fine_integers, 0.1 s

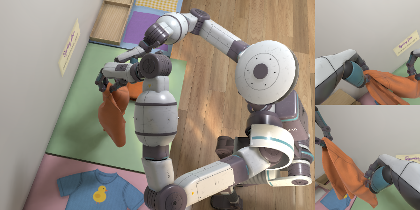R 723 20 1115, -4 75 -67, 99 13 9, 0, tips 22 54 150, 31 70 154, 6 69 153. L 733 169 1283, 24 12 -96, -97 8 -23, 0, tips 21 -55 150, 29 -70 154, 6 -67 152. Base. Camera 481 874 2389, 5 -52 -85, -98 -19 6
72282,2007,111503,-15780,-18706,-8005,0,2162,5415,14979,3117,7023,15402,614,6859,15253,73291,16946,128287,-19656,21059,-1117,0,2131,-5453,15022,2920,-7010,15411,600,-6738,15205,0,0,0

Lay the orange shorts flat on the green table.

72281,2009,111510,-15781,-18707,-8004,0,2161,4615,15179,3017,7123,15302,614,7259,15353,73290,16955,128311,-19663,21056,-1115,0,2438,-7424,14091,2886,-5080,14597,584,-6345,15015,-7,9,2
